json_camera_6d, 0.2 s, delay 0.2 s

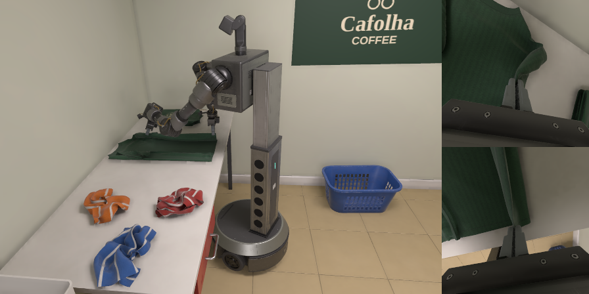R -49 -92 2018, 5 89 46, 14 -46 87, 2. L -498 -96 2068, -40 68 62, 0 -67 74, 4. Base. Camera 1723, -4 -89 -46
{"right": {"position": [-0.049, -0.092, 2.018], "rotation": [-0.989, -0.022, 0.144, 0.138, -0.464, 0.875], "gripper": 0.002}, "left": {"position": [-0.498, -0.096, 2.068], "rotation": [-0.917, -0.295, -0.267, 0.001, -0.673, 0.739], "gripper": 0.004}, "base": [0.000, 0.000, 0.000]}

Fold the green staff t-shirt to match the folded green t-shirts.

{"right": {"position": [-0.051, -0.066, 2.008], "rotation": [-0.989, -0.022, 0.144, 0.138, -0.464, 0.875], "gripper": 0.000}, "left": {"position": [-0.500, -0.071, 2.059], "rotation": [-0.904, -0.240, -0.354, -0.076, -0.724, 0.686], "gripper": 0.001}, "base": [0.000, 0.000, 0.000]}
